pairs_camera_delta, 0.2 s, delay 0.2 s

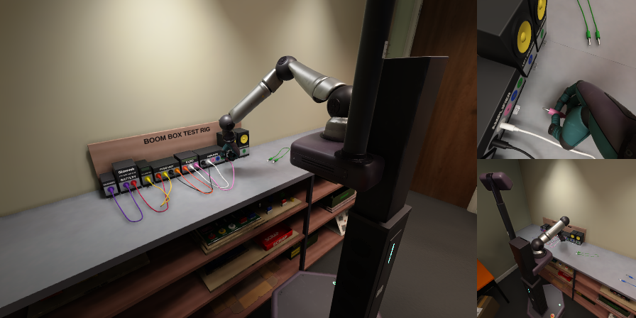R -71 5 1174, -50 77 41, 79 21 57, 0, tips 18 36 106, 19 55 108, 7 46 62, -10 43 56, -22 41 51. Base. Camera 515, -3 -92 -38

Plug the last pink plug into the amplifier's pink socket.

position x=-39 y=+30 z=+28 rotation rx=-1.1 ry=-6.0 rz=-0.3 thumb thumb_x=+4 thumb_y=+26 thumb_z=-19 index index_x=+7 index_y=-25 index_z=-21 middle middle_x=+0 middle_y=+0 middle_z=+0 ring ring_x=+0 ring_y=+0 ring_z=+0 little little_x=+0 little_y=+1 little_z=-1 | base forward=+0 left=+0 turn_left=+0.0
